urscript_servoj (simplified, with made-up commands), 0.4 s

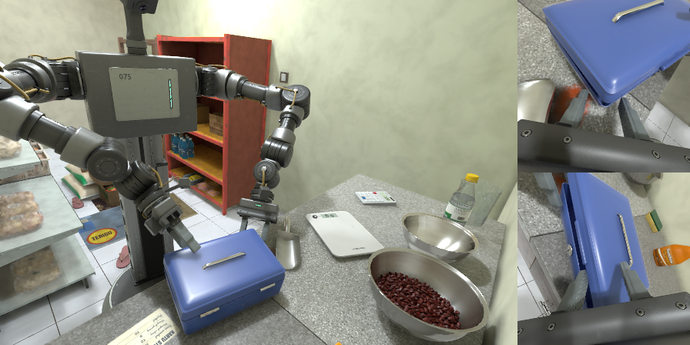R joints 94 21 -125 105 -19 -41 -120, 626 -55 92, 67 37 -64, 71 -6 70, 50. L joints 87 31 -121 93 -14 -11 95, 633 109 37, 44 -53 -72, -76 -64 0, 48. Torso joints 790. Camera 1101 -234 507, -73 55 -40, 58 81 6
right: servoj([1.6457, 0.3595, -2.1751, 1.8280, -0.3317, -0.7157, -2.0874])
right: rq_move(139)
left: servoj([1.5101, 0.5407, -2.1056, 1.6247, -0.2418, -0.1965, 1.6651])
left: rq_move(145)
set_torso([0.790])

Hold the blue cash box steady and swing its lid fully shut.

right: servoj([1.5746, 0.3748, -2.1474, 1.8386, -0.3068, -0.7685, -2.1526])
left: servoj([1.5060, 0.5378, -2.1061, 1.6193, -0.2392, -0.1961, 1.6629])
left: rq_move(146)
set_torso([0.792])
